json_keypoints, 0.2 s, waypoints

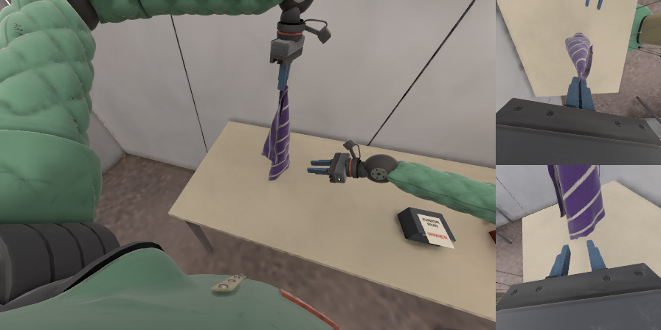R 612 -96 217, 23 83 -51, 97 -26 2, 32. L 677 75 482, 0 0 -100, -96 29 0, 2. Base. Head 17 49. Camera 138 21 711, 62 20 -76, 29 -96 0
{"right": {"points": [583.9, -195.2, 277.8, 586.7, -88.8, 216.6, 637.1, -102.2, 217.8]}, "left": {"points": [677.6, 75.0, 601.9, 666.8, 78.3, 481.9, 687.8, 71.9, 481.9]}, "base": [0.0, 0.0, 0.000], "head": [0.299, 0.849]}

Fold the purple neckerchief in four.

{"right": {"points": [547.6, -184.4, 279.4, 560.7, -74.7, 225.9, 609.7, -92.5, 226.7]}, "left": {"points": [677.6, 74.6, 601.6, 666.3, 78.1, 481.7, 688.3, 71.3, 481.6]}, "head": [0.297, 0.849]}
